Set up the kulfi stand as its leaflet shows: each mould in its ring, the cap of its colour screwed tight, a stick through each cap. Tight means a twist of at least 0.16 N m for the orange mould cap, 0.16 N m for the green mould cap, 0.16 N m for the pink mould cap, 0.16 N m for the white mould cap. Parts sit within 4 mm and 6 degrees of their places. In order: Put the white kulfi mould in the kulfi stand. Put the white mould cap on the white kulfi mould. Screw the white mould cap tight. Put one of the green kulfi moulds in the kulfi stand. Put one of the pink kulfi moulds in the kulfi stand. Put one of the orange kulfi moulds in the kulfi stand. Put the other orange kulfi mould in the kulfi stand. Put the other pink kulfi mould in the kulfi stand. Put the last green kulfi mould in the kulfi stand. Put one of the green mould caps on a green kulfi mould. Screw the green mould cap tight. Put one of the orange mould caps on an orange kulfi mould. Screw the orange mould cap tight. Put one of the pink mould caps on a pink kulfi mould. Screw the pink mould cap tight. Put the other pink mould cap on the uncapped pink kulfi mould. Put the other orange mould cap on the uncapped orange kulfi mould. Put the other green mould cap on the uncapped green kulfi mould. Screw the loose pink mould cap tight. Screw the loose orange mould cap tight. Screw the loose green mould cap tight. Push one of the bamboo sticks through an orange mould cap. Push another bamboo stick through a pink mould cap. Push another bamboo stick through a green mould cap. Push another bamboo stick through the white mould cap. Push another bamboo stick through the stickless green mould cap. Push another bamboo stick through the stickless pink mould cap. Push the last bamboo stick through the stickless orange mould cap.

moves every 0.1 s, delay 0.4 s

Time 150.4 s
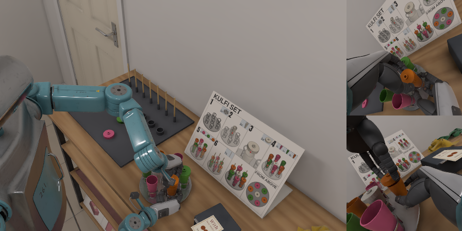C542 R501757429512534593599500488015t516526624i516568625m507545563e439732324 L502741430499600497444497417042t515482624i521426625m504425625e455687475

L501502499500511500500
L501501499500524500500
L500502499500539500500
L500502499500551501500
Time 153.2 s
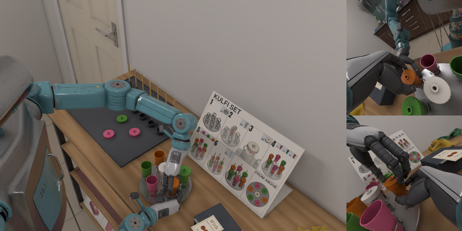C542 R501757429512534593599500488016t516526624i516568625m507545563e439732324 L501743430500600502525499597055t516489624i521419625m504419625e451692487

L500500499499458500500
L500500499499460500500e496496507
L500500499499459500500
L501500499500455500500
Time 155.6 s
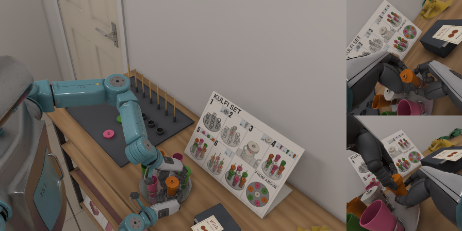C542 R501757429512534593599500487016t517526624i516568625m507545563e439732324 L502744430500600500404500472042t516481624i521425625m504423625e452687488

L500500501499542500500
L501500501499539500500
L502500501499538500500
L501500500500538500500t499488498
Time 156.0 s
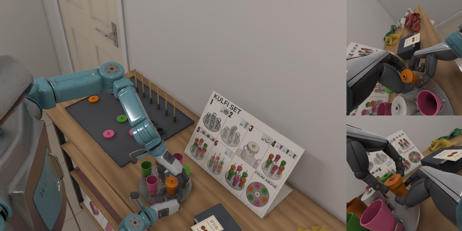C542 R501757429512534593599500488016t517526624i516568625m507545563e439732324 L501744430499600501413499550042t516481624i521425625m504424625e445684504

L501500500500541500500e507527481
L501500501500547500500e511531469
L500500501499548500500
L500500500499541500500
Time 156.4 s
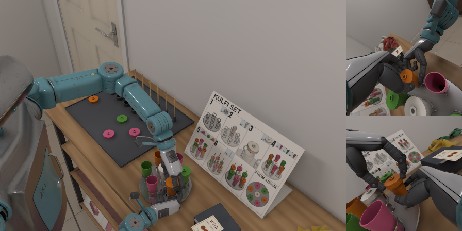C542 R501757429512535593599500487016t517526624i516568625m507545563e439732324 L501745430500600500454500589042t516482624i521426625m504424625e444685505

L500500499500529500500t498487498i500508499
L500500500501514500500
hold
Rt500523493 L500500500501501499500
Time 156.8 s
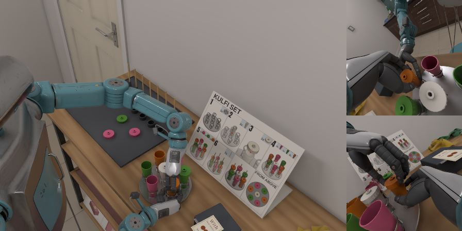C542 R501757429512535593599500487016t518526624i516568625m507545563e440732324 L501745430500600499517501598042t516482624i521426625m504425625e449695494

hold
hold
Lt499492499i500505500m500503500
Lt500499500i500501500m500501500
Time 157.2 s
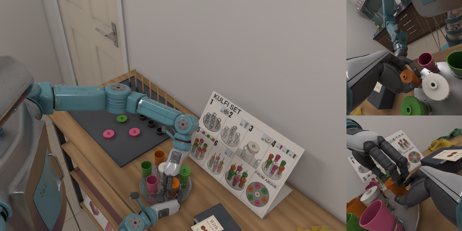C542 R501757429512535593599500487016t518526624i516568625m507545563e440732324 L501745431499600499535501594042t515482624i521426625m504425625e452694486

Lt500501500i500499500m500499500
Lt500502500i500499500m500498500
Li500498500m500498500
Lt499502500i500497500m500497500
Lt500504500i500494500m500496500
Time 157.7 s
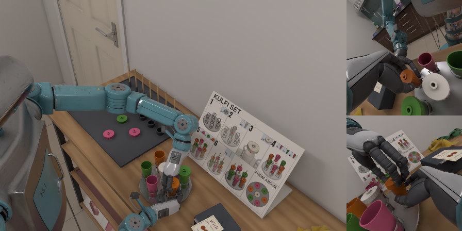C542 R501757429512534593599500487016t517526624i516568625m507545563e440732323 L501745430500600500536500593043t515483624i521425625m504424625e452694486

Lt500504500
Li500497500
Lt500501500
L500498500500497500500
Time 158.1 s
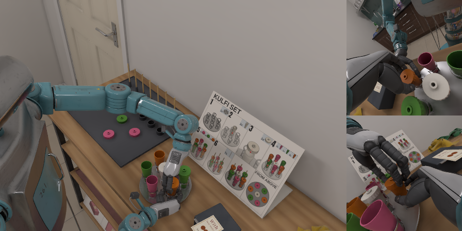C542 R501757429512534593599500488016t517526624i516568625m507545563e440732324 L501745430500600500536500593048t515485624i521423625m504421625e452694486

L500495500500491500500
L500494500500480500500
L500496500500465500500e487499535
L500499500500455500500e483496540
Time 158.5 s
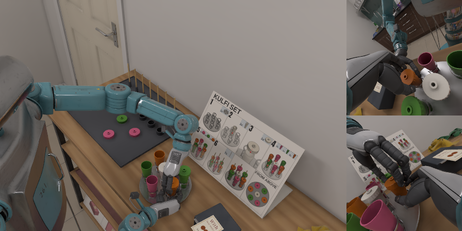C542 R501757429512534593599500488016t517526624i516568625m507545563e440732324 L501744430500600500535500594055t515488624i521419625m504419625e452694486

L500499500499454500500
L500500499499456500500
L500500498499457500500
L500499498499457500500
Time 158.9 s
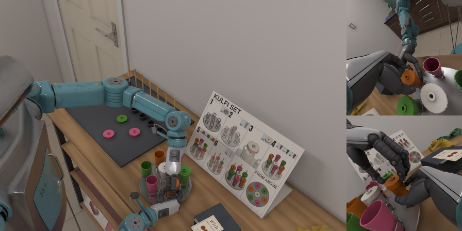C542 R501757429512534593599500488016t517526624i516568625m507545563e440732324 L501743430500600501498499600055t515488624i521419625m504419625e448694495

L500499499499455500500
L501500500500452500500
L502501499500450500500
L502500499500449499500
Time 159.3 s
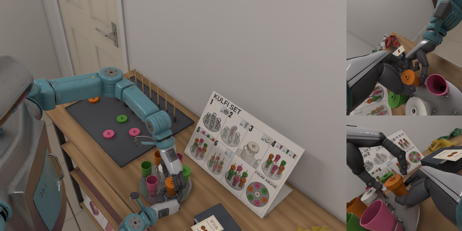C542 R501757429512534593599500488016t517526624i516568625m507545563e439732324 L501743430500600501438499579055t515488624i521419625m504419625e443691506

L502500499500448499500
L501500500500447500500
L501500500500447500500
L500501500501448501500e514498453
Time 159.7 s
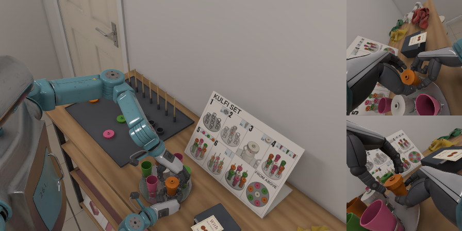C542 R501757429512534593599500488016t517526624i516568625m507545563e439732324 L501743430499600500402499520055t515488624i521419625m504419625e445691503

L500502500501455501500t500494500i500505500m500505500e512487458
L500505500501468501500e508486470
L500506501501481500500i500505500m500505500e504492482
L500504501t500496500i500505500m501500500
